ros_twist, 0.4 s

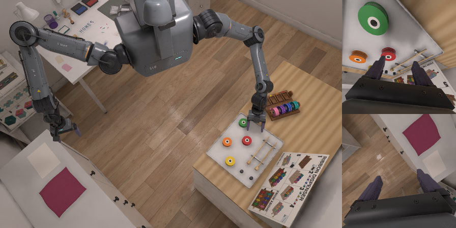R 151 -613 350, 13 -11 -99, -5 -99 11, 94. L 444 394 92, 47 -19 -86, 56 82 13, 72. Base. Camera 796 -177 1472, -43 9 -90, 38 92 -9

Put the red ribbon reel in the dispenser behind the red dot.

right_twist: {linear: {x: 0.000, y: 0.000, z: 0.000}, angular: {x: 0.00, y: 0.00, z: 0.00}}
right_gripper: {position: 0.094}
left_twist: {linear: {x: 0.045, y: -0.110, z: -0.045}, angular: {x: -0.37, y: -0.05, z: 0.15}}
left_gripper: {position: 0.072}
cmd_vel: {linear: {x: 0.000, y: 0.000}, angular: {z: 0.000}}
